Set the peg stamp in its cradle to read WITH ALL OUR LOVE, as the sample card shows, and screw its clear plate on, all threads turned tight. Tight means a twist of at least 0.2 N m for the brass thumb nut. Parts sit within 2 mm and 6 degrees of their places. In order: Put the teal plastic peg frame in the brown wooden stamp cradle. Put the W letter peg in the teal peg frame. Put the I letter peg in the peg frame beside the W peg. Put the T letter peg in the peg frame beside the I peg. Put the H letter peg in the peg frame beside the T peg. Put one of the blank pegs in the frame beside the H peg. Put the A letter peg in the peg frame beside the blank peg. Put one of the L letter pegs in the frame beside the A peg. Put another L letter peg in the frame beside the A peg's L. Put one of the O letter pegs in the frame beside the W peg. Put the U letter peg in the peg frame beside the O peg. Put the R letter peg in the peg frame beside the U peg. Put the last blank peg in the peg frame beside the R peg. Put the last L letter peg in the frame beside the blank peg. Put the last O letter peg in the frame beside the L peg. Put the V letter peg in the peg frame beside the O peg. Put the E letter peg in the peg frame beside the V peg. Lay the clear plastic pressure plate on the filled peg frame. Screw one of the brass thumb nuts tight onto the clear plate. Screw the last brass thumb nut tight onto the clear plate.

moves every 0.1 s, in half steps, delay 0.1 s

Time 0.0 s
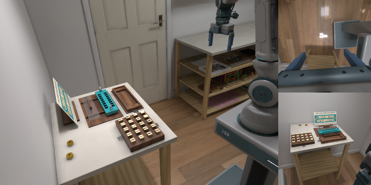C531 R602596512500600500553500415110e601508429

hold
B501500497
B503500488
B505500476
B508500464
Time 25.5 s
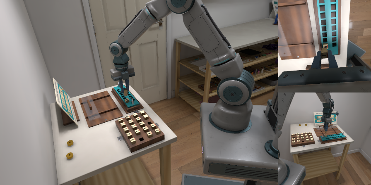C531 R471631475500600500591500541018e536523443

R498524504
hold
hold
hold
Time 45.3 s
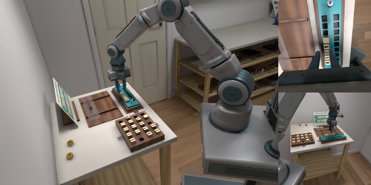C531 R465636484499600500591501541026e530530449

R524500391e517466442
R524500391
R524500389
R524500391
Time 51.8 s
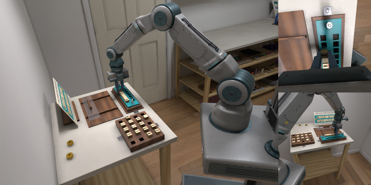C531 R461645497499600500591500541018e524539456

hold
hold
R500494500
R500470500
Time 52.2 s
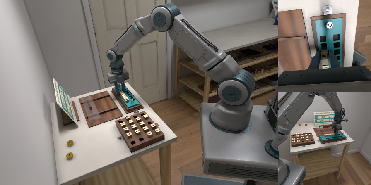C531 R461646497499600500591500541026e523540456

R502448492
R509448462
R519464428
R524482405e523452444
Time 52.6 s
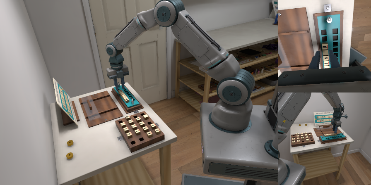C531 R462637492499600500591501541026e526535453

R528494395e521456442
R528500393e523462444
R530500393e523466448
R530500393
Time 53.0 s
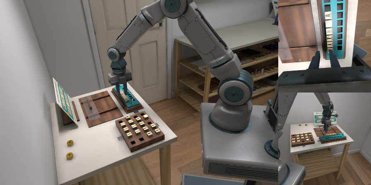C531 R468636469499600501591501541026e532525441

R530498393
R530500391
R528500391500500498503
R528504395
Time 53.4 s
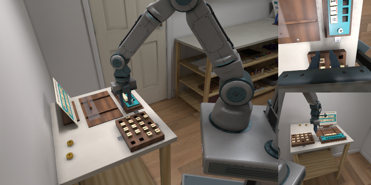C531 R474636446499600501591501541026e537519430

R526510403
R519522434
R509530466
R504522488
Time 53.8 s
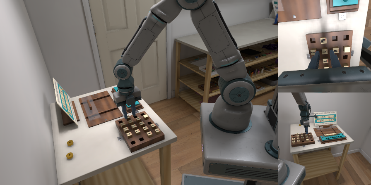C531 R478639428499600501591500541029e539516422

R500508498
hold
hold
R500514500
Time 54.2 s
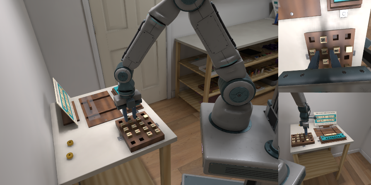C531 R479641427500600500591500541029e538517422

R502528500
R500530502
R500522502
hold
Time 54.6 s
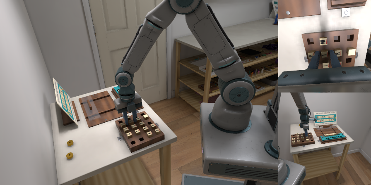C531 R479646428500600500591500541029e535519422

hold
R500500500
R500500500500500500471
hold
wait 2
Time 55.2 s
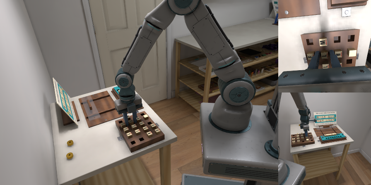C531 R479647428500600500591500541029e534520423

hold
hold
R500492500
R500476500
R500456500
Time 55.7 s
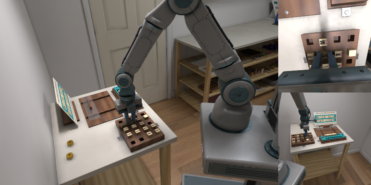C531 R479646428500600500591500541018e534519422

R500438500
R494432518
R487440548
R480460576e506500518
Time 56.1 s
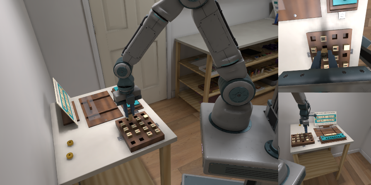C531 R478634429499600501591500541018e542515422

R472484593
R470498599
R472500603
R472500603500500502500
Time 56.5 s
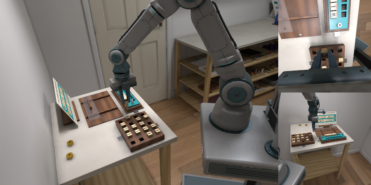C531 R474629445500600500591500541018e540517428

R470500603
R470502603
R472500603
R472500603
